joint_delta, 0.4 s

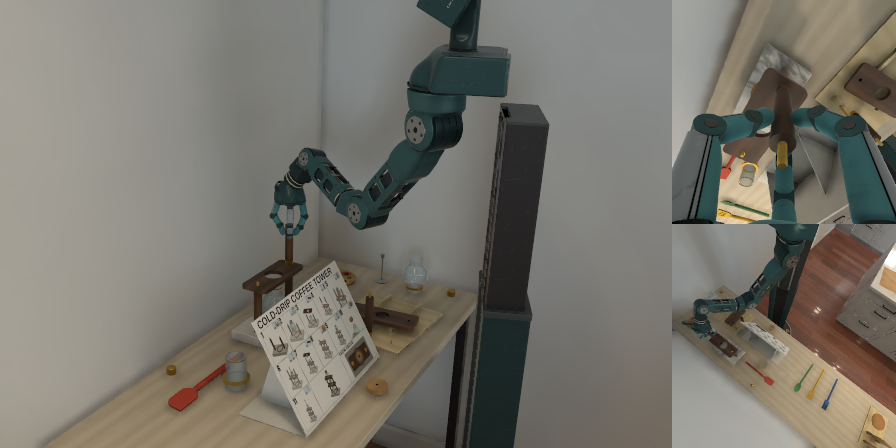R joints 46 33 80 18 -77 154, 476 -359 281, 0 0 -100, -95 31 0, 22, tips 0 -20 151, 16 9 151, -16 9 151. Torso joints 811. Base. Camera 82 1689 1094, 12 -93 -35, -99 -14 3

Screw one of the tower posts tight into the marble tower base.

R539602304718310006497t500502500i499499500m502499499
